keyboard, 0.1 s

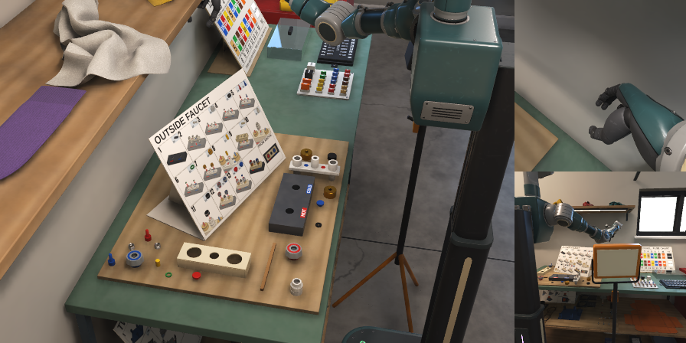R -175 805 1815, -29 94 -17, -95 -30 -2, 43, tips 15 18 124, 24 75 125, 6 76 125, -10 40 66, -21 39 60. Base. Camera 1152, 0 60 80, 100 0 0

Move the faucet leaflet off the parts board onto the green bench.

> d2 f8 s14 k1 e1 l4 x1
